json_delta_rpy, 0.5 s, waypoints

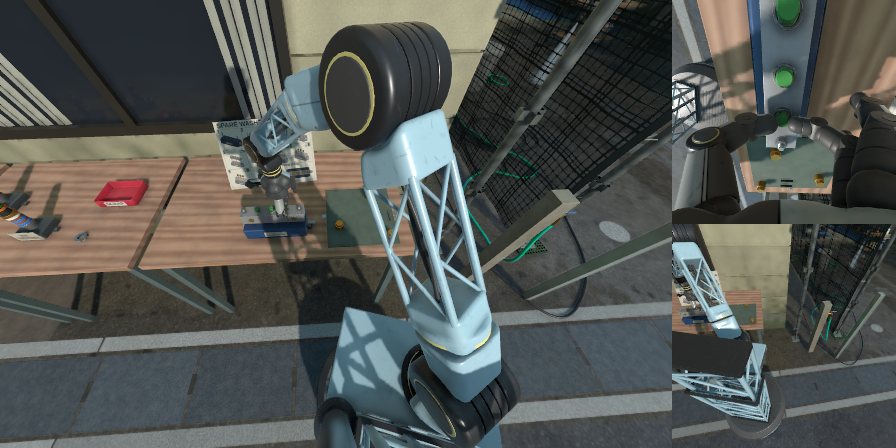R 499 535 955, 1 -5 -100, 96 28 0, 11, tips 0 -20 158, 30 94 176, 0 15 159, -30 95 176. Base. Camera 10 219 1626, 56 13 -82, 23 -97 0

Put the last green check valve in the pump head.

{"arm": {"position": {"x": 0.0, "y": 0.0, "z": 4.1}, "rotation": {"roll": -0.2, "pitch": 0.1, "yaw": 0.1}, "grip": 0.10, "thumb": {"thumb_x": 0.0, "thumb_y": -2.3, "thumb_z": 0.2}, "index": {"index_x": 0.0, "index_y": 0.1, "index_z": -0.1}, "middle": {"middle_x": 0.0, "middle_y": 1.0, "middle_z": 0.2}, "ring": {"ring_x": 0.0, "ring_y": 0.6, "ring_z": 0.1}}}
